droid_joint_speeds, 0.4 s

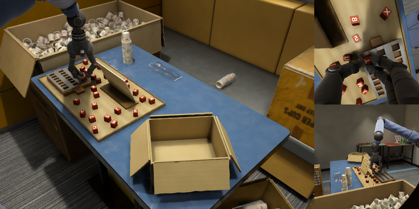R joints -22 120 7 113 -65 22 9, 581 -601 818, -5 4 -100, -43 90 6, 10, tips 0 -18 176, 15 20 179, -15 10 176. Torso joints 485. Base. Camera -432 -1117 1492, 77 13 -62, 16 -99 0

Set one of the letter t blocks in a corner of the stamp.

[0.00, 0.00, 0.00, 0.01, 0.00, -0.01, 0.01, 1.00, 0.000, -0.013, 0.006, 0.000, 0.021, 0.007, 0.000, 0.000, 0.000, 0.000, 0.000, 0.000, 0.000]
